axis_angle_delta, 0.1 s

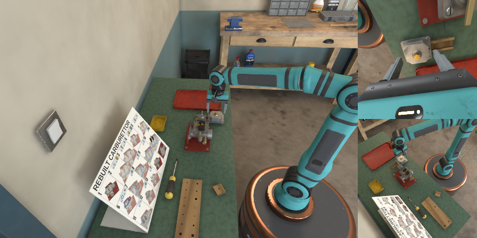R 566 -99 76, 0 0 -100, 96 28 0, 80. Camera 338 846 871, 33 -67 -66, -91 -41 -4

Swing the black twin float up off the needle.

position: 0.4 3.6 5.8; rotation: 0.00 0.00 1.00 19.0
